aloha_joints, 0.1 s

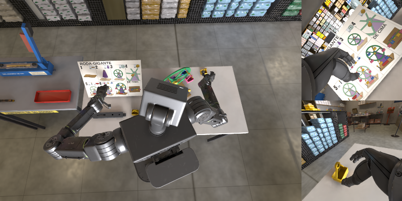R joints -18 35 14 84 -16 -44 133, 391 -609 62, 69 -15 -71, -21 -98 0, 59, tips 12 3 105, 20 75 105, 6 76 105, -8 33 55, -18 33 50. L joints 38 61 -72 115 3 -30 56, 497 178 161, 37 -9 -93, -78 51 -36, 28, tips 13 -19 104, 20 -59 105, 5 -60 105, -8 -34 55, -18 -32 50. Torso joints 814. Base. Camera -60 77 1228, 33 -14 -93, -38 -92 1
[0.658, 1.073, -1.253, 2.011, 0.059, -0.521, 0.976, 0.35, 0.013, -0.019, 0.104, 0.020, -0.059, 0.105, 0.005, -0.060, 0.105, -0.008, -0.034, 0.055, -0.018, -0.032, 0.050, -0.323, 0.617, 0.251, 1.472, -0.280, -0.770, 2.322, 0.74, 0.012, 0.003, 0.105, 0.020, 0.075, 0.105, 0.006, 0.076, 0.105, -0.008, 0.033, 0.055, -0.018, 0.033, 0.050, 0.814, 0.000, 0.000, 0.000]

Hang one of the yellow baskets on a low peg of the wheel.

[0.659, 1.072, -1.254, 2.009, 0.061, -0.521, 0.975, 0.34, 0.013, -0.019, 0.104, 0.020, -0.059, 0.105, 0.005, -0.060, 0.105, -0.008, -0.034, 0.055, -0.018, -0.032, 0.049, -0.205, 0.597, 0.207, 1.329, -0.328, -0.722, 2.329, 0.74, 0.012, 0.003, 0.105, 0.020, 0.075, 0.105, 0.006, 0.076, 0.105, -0.008, 0.033, 0.055, -0.018, 0.033, 0.049, 0.814, 0.000, 0.000, 0.000]
